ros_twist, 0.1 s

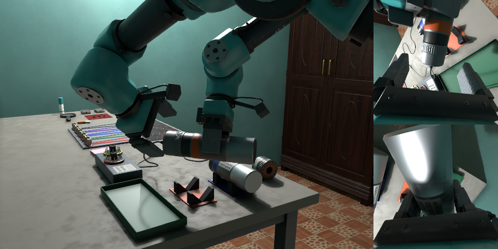R 635 12 142, -11 41 -91, -23 88 42, 58. L 731 82 184, -16 -73 -67, -18 68 -71, 94. Camera 297 616 359, 55 -80 -23, -83 -56 0

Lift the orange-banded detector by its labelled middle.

right_twist: {linear: {x: 0.000, y: 0.000, z: 0.000}, angular: {x: 0.00, y: 0.00, z: 0.00}}
right_gripper: {position: 0.048}
left_twist: {linear: {x: -0.001, y: -0.005, z: -0.004}, angular: {x: 0.00, y: 0.00, z: 0.00}}
left_gripper: {position: 0.094}
